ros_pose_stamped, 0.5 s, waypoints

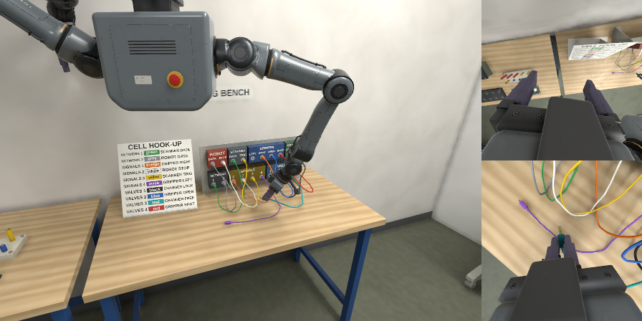R 165 -365 120, 20 49 -85, 92 -39 0, 13. L 242 438 685, 10 -2 -99, 2 -100 2, 94. Base. Camera -850 -263 714, 93 2 -38, 2 -100 0
right_pose: {position: {x: 0.1648, y: -0.3653, z: 0.1200}, orientation: {x: -0.800, y: -0.532, z: -0.229, w: 0.155}}
right_gripper: {position: 0.0127}
left_pose: {position: {x: 0.2424, y: 0.4380, z: 0.6846}, orientation: {x: 0.999, y: 0.009, z: 0.051, w: 0.008}}
left_gripper: {position: 0.0940}
base: {forward: 0.0000, left: 0.0000, turn_left: 0.000}

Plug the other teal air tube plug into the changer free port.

right_pose: {position: {x: 0.2912, y: -0.4758, z: 0.2158}, orientation: {x: -0.873, y: -0.400, z: -0.252, w: 0.119}}
right_gripper: {position: 0.0000}
left_pose: {position: {x: 0.2426, y: 0.4380, z: 0.6846}, orientation: {x: 0.999, y: 0.009, z: 0.051, w: 0.008}}
base: {forward: 0.0001, left: 0.0000, turn_left: 0.000}
